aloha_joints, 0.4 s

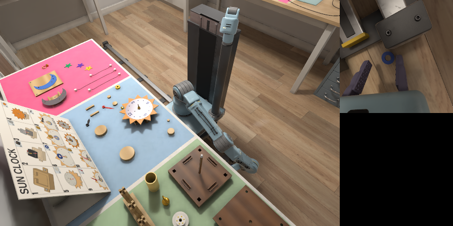R joints -80 104 38 58 -58 72 19, -54 463 45, -14 -52 -84, -97 26 0, 52. Torso joints 62. Base. Camera 686 683 1525, -36 -50 -79, -76 65 -6
[-1.404, 1.807, 0.662, 1.006, -1.011, 1.257, 0.335, 0.73, 0.062, 0.000, 0.000, 0.000]

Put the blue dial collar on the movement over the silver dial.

[-1.405, 1.818, 0.659, 0.995, -1.010, 1.254, 0.330, 0.59, 0.062, 0.000, 0.000, 0.000]
